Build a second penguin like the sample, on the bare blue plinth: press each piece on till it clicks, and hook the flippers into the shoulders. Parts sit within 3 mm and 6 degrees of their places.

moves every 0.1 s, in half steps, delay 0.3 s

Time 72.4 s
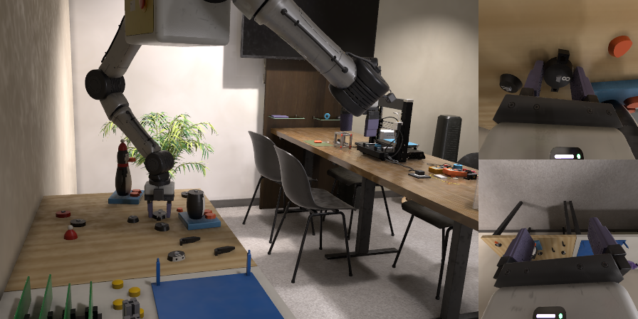C512 R588549579500600500546500411094e565511501 L436629607500600500600500509047e387522630

L506436498500494500490
L517406495500488500500
L532388489500482500500
L551384481500478500500e482482501
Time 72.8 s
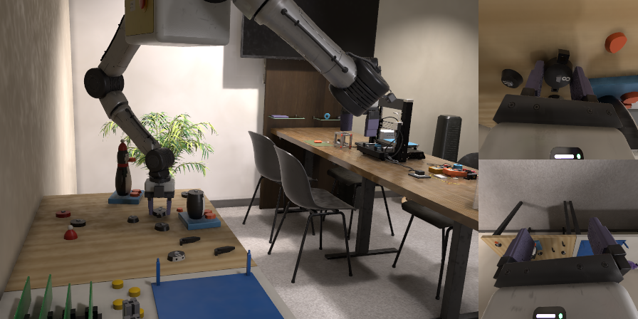C512 R588549579500600500546500411094e565511501 L437623607500600500599500511047e384520632

L568394474500478500500e496506487
L590422466500478500500e523540464
L605452461500478500500
L603478460500482500500
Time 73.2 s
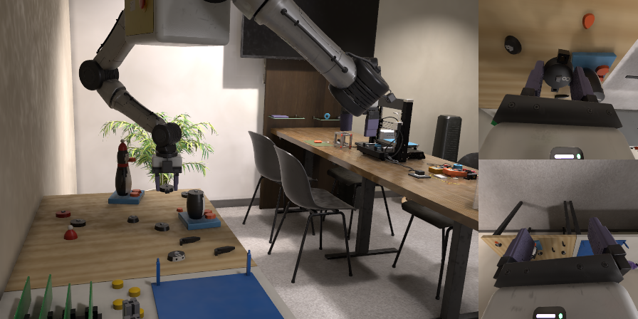C512 R588549579500600500546500411094e565511501 L446600604500600500597500525047e380516633

L580496469500486500500
L545502483
hold
hold
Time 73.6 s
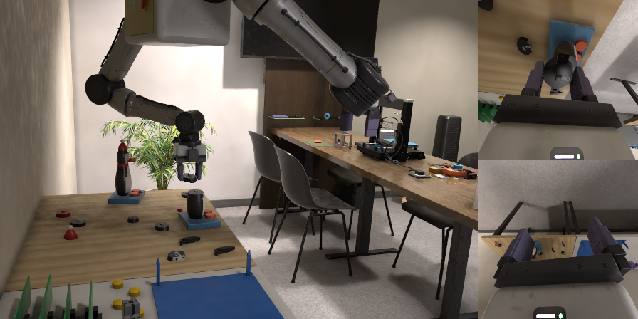C512 R588549579500600500546500411094e565511501 L466594596500600500593500537047e391528623

hold
L501516502
L501530502
L500534500
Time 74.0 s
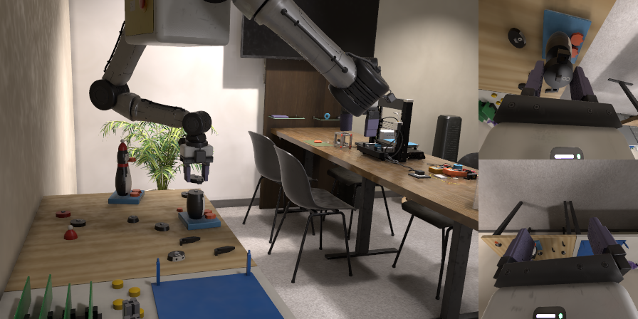C512 R588549579500600500546500411094e565511501 L467594596500600500593500538047e392530622

L500530500
L498524501
L498518501
L500516500
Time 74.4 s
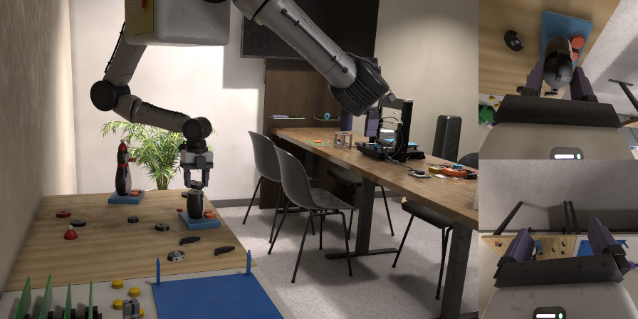C512 R588549579500600500546500411094e565511501 L468600596500600500593500538047e394531621

L500516500
L500520500
L500526500
hold
